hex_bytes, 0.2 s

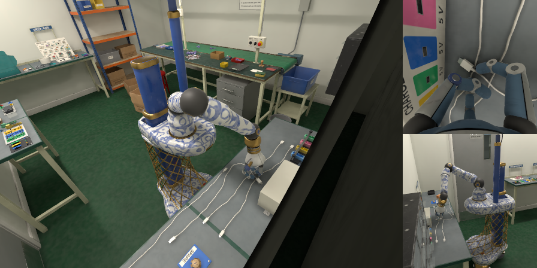R 224 743 553, 16 94 -30, -43 34 84, 31, tips 0 29 102, 18 10 133, -18 10 133. Base. Camera 759, -4 63 78, 100 7 0

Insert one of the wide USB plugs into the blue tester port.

8037FE83D800800800C82800800800800800800800800800800800800
